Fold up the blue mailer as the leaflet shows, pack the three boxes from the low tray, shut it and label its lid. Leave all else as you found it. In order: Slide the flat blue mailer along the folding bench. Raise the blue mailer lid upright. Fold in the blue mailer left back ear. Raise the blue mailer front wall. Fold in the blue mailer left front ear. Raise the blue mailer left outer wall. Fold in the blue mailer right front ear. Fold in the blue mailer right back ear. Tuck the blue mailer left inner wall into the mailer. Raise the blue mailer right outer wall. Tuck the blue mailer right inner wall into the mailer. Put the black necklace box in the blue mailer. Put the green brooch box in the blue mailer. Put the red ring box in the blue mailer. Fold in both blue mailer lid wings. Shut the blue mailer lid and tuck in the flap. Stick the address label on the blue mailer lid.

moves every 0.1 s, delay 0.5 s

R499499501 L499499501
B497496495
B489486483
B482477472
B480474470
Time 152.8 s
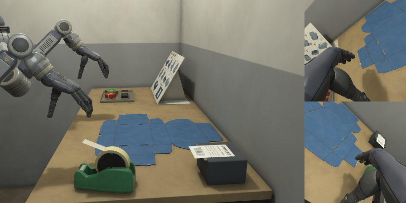C516 R436563447500600500598500518096t515488623i521606624m504606625r487607622l472604602e369563400 L434551545500600500402500482096t515512623i521394624m504394625r487393622l472396602e366549502

B485481477
B493492490
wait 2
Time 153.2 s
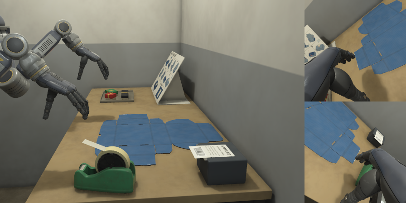C516 R432563440500600500599501514096t515488623i521606624m504606625r487607622l472604602e365563396 L434552538499600499401499485096t515512623i521394624m504394625r487393622l472396602e365549498

L500501502
hold
hold
hold
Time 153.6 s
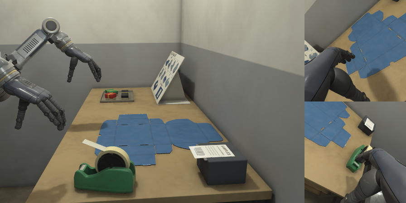C516 R423563423500600501600500509096t515488623i521606624m504606625r487607622l472604602e353563384 L430550520500600501400500491096t515512623i521394624m504394625r487393622l472396602e360549485

hold
hold
hold
hold
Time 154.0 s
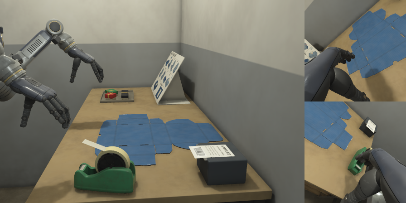C516 R424563425500600500600500509096t515488623i521606624m504606625r487607622l472604602e354563385 L431551523500600500400500491096t515512623i521394624m504394625r487393622l472396602e360549486

Rr500497501
Ri501500500m501500500r500476499l501488505
Ri502500500m502500500r501442481l504457504
Ri502500500r502440455l507437481
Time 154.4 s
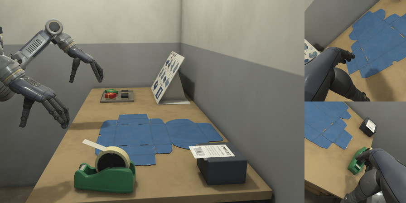C516 R425563425500600500600500509096t515488623i521606624m504606625r487607622l472604602e354563384 L431551523499600500400499491096t515512623i521394624m504394625r487393622l472396602e360549486

Rr503462450l506450456
Rl503477457
Rr501499489l500498476
Rr500500498l500501492
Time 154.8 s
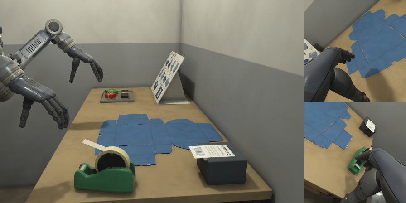C516 R424563425500600500600500509096t515488623i522605624m504606625r487591622l473597606e354563384 L431551522500600500400500491096t515512623i521394624m504394625r487393622l472396602e360549486

R502501502t500501500i501497501r500500496l500501496 L502502503t500499500r500504500l500503501
R513505506t500511503i500492503m500494501l501500497 L512510509t500486503i500507502m500504500
R525510510t500503501i500497501m500496500l500501499 L523518516t500497501i500503501l500502501
R535514513500500501500 L532524521500500501500l500502501
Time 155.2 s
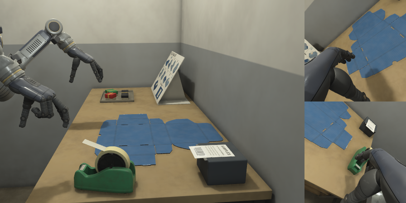C516 R424563425500600500600500509096t515488623i523606624m506606625r490540571l479538565e354563384 L431551522500600500400500491096t515512623i521394624m504394625r487393622l472396602e360549486

R540516515 L536527524i500499500
R541516516e526492508 L537528524500501501500e520499518
R540516515499501500500e526490509 L536528524e521497519
R540516515e527491512 L536527523
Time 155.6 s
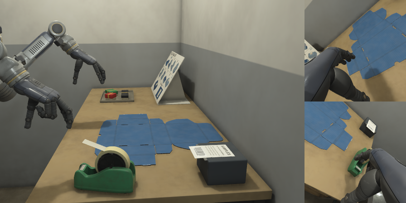C516 R429565427500600501600500509094t515493624i524601626m506603626r490540567l479539559e356563385 L435554525499600500400500491094t515505625i521398625m504396625r488397622l472399603e361550487

R541516515500500500500e527491515 L536527524500500500500
R541516515e527490517 L537527524
R541516515500501500500e527489519 L537527524499500500500
R541517515e527487521 L537527524
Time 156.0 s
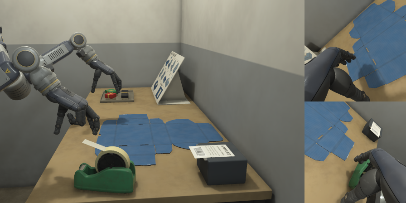C516 R447572433498600500600502509095t515491624i523600626m506602625r490540567l478539560e366560389 L451566535497600500400497492096t515509624i521398625m504398625r488397622l472400604e370550495

R541516515500500500500 L535526523
R541516515 L530523520501500500500
R539515514 L523517515
R533513512500501499500 L512507508500500499500
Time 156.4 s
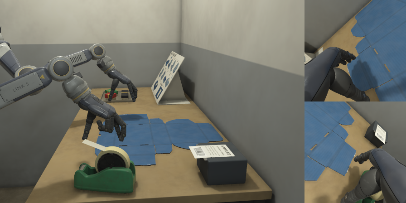C516 R465580439496600500600504509095t515491624i523600626m506602625r490540567l478539560e378556395 L468579545495600500400495492096t515509624i521398625m504398625r488397622l472400604e379548506

R525509509 L502500502
R512503504
R502500501
R499499500500500500500
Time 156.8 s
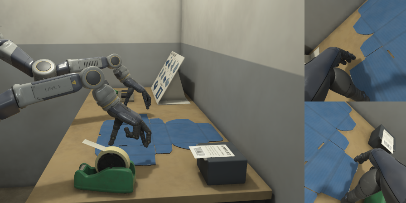C516 R484588446495600500599505508095t515491624i523600626m506602625r490540567l478539560e390549405 L483590555494600500401494492096t515509624i521398625m504398625r488397622l472400604e388544521

hold
hold
hold
hold
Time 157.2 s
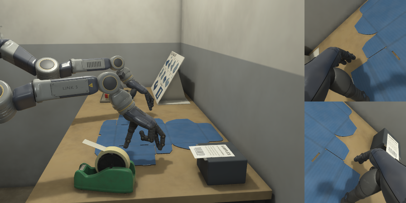C516 R493591449495600499600505508095t515491624i523600626m506602625r490540567l478539560e397544415 L485592556495600499400495492096t515509624i521398625m504398625r488397622l472400604e390542525

R498499500 L498498500
R497498500
hold
hold
R499500500
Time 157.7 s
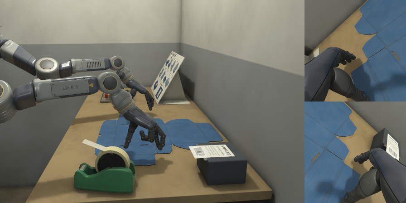C516 R493591449495600499600505508095t515491624i523600626m506602625r490540567l478539560e398544415 L485592556495600499400495492096t515509624i521398625m504398625r488397622l472400604e390542525

Le500503505
Le498508510
Le497511513
Le497511515
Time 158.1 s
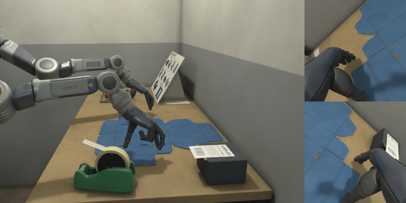C516 R493591449495600499600505508095t515491624i523600626m506602625r490540567l478539560e397544415 L484591556495600499400495492096t515509624i521398625m504398625r488397622l472400604e390542525

Le497510515
Le498508515
Le498507516
Le498506517
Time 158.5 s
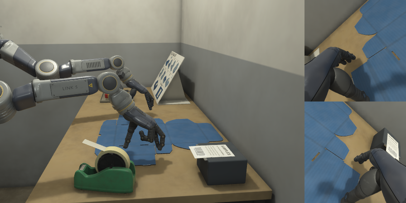C516 R493591449495600499600505508095t515491624i523600626m506602625r490540567l478539560e397545415 L485591556495600500400495492096t515509624i521398625m504398625r488397622l472400604e389544526

Le498505517
Le498504517
Le498502515
hold
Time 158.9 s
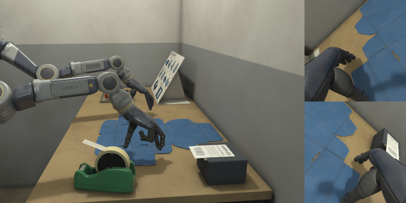C516 R493591449495600499600505508095t515491624i523600626m506602625r490540567l478539560e397545415 L485591556495600500400495492096t515509624i521398625m504398625r488397622l472400604e388549532

hold
hold
hold
Re500504506
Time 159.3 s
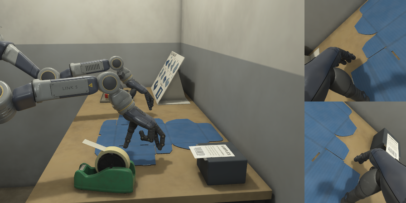C516 R493591449495600499600505508095t515491624i523600626m506602625r490540567l478539560e397545415 L484591556495600500400495492096t515509624i521398625m504398625r488397622l472400604e386553539

Re498510512
Re498511515
Re498510515
Re498509516
Re498508517
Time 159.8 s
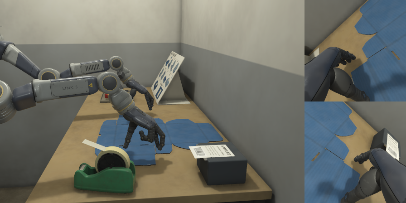C516 R493591449495600499600505508095t515491624i523600626m506602625r490540567l478539560e397544415 L484591556495600499400495492096t515509624i521398625m504398625r488397622l472400604e386553541

Re499507517
Re499506517
Re499503514
hold
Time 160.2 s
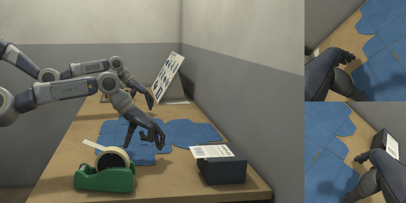C516 R493591449495600500600505508095t515491624i523600626m506602625r490540567l478539560e396549420 L484591556495600499400495492096t515509624i521398625m504398625r488397622l472400604e386553541

hold
hold
R499509500 L498509500
R498519499 L498519500
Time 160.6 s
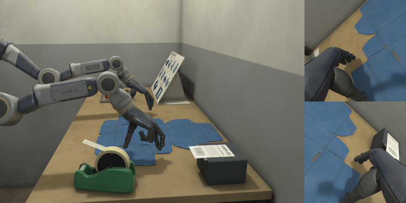C516 R493591449495600500600505508095t515491624i523600626m506602625r490540567l478539560e395554427 L484591556495600499400495492096t515509624i521398625m504398625r488397622l472400604e386553541

R498523499 L498522500
R499520499 L497520500
R498512500 L497512500
L498504500
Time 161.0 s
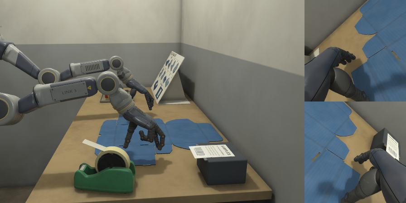C516 R493592449495600499600505508095t515491624i523600626m506602625r490540567l478539560e395554429 L485592556495600500400495492096t515509624i521398625m504398625r488397622l472400604e386553541

R498505500501500501500
Ri501503499m501500501
R498505500
B499500500
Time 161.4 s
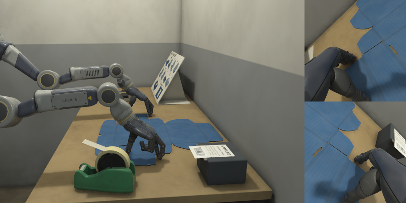C516 R493600449496600499600504508094t515491624i523600626m506601625r490540567l478539560e393556429 L484600556495600500400495492096t515509624i521398625m504398625r488397622l472400604e384555541

B490500500
Ri500502499m501501501 B475500500
B462500499
Rt500502501i500503499m501495502 Lm499506502 B457500499
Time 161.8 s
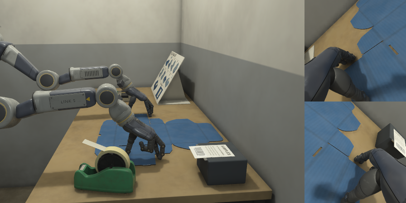C516 R493600449497600500600503508095t515491624i524600626m506602625r490540567l478539560e393557429 L484600556496600500400496492096t515509624i521398625m504398625r488397622l472400604e384556541

Rt500509502i499500500m500491502r500501498l501500499 Lm500508502 B461500499
Rt500509502r500500497l501500498 Lm500506502 B475500499
Rt500509502i500499500m499493501r500500497l501500497 Lm500505501
Rr500500497
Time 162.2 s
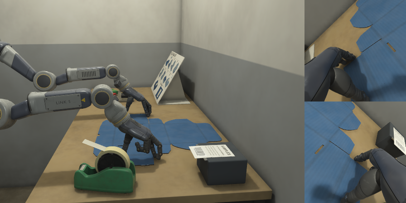C516 R487601448498600500600502508096t515491624i524601626m507610624r490540567l478539560e388557428 L479601555497600500400497492096t515509624i521397625m504392624r488397622l472400604e379556541

Rt500504501i501500500m499495501r500500497l500500498
Rt500489497i501507498m500504500r500500502l500500502 Lm500495500
Rt500487497i501509497m500509500r500501503l500500502 Lm500491500
Rt500486496i501509497m500510500l500499502 Lm500490500
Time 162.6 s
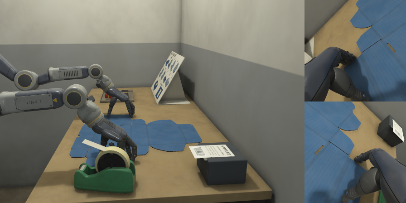C516 R470600446497600500600503508088t515498626i523599626m507605625r490540565l479539558e371557427 L461600553496600500400496492096t515509624i521398625m504398626r488397622l472400604e363556539

Rt500495499m500509500r500500502l500500501 Lm500489500
Rt500501500i500503499m500510500l500500501 Lm500490500
Rt500503501 Lm500491500
Rt500503501m500509500
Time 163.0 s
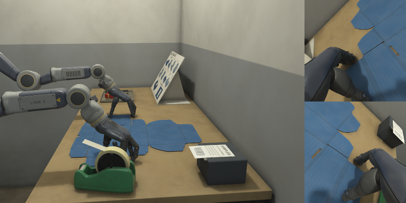C516 R472600446497600500600503508085t515497626i524598627m506597625r490540564l479539557e372556427 L464600553496600500400496492092t515509624i521398625m504406625r488397622l472400604e364555539

R496501500500500500500 L496500500500500500500
R486501499 L486501499
R476501498 L476501498
R471500497500500502500m500497500 L469500497m499503500
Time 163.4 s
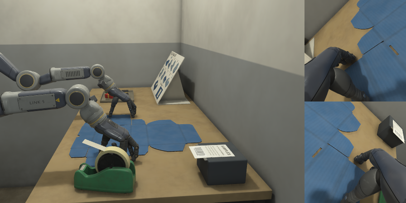C516 R472600446497600500600503508096t515489623i524600626m506601625r490540566l479539559e372557427 L464600553496600500400496492096t515509624i521398625m504398625r488397622l472400604e364555539

R470500498m500495501 L468501497m499505501
R470501498i500503499m500494501 L470501497m500506501
R471502498500499502500m500494501 L471501498m500506501
R472502498i500503498m500494501 L470502498500500502500m500506500
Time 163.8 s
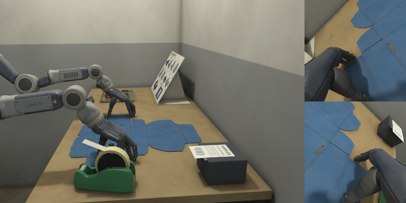C516 R469601446498600500600502508096t515492624i524600626m506611625r490540566l479539559e369560426 L460601553497600500400497492096t515509624i521398625m504390625r488397622l472400604e361559538

R471503498i500503498m500493501 L470502497m500506500
R470503498i501503498m500493501 L470503497499499502500m500506500
R470503498i501504498m500492501 L470503498
R471504498i501505497m500492501 L470503498m501505501
